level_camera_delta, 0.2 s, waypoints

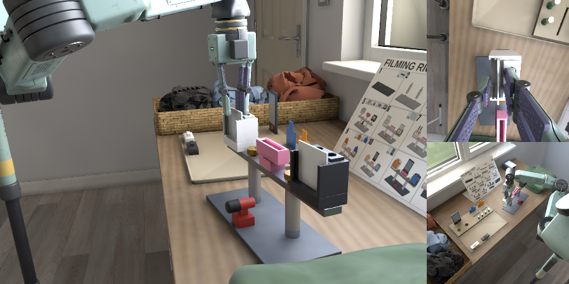R 36 173 821, 1 100 0, 94 -1 34, 21. Base. Camera 376, -1 29 96, 100 5 0

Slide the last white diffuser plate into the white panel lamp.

R500493500499500500501 B500500500
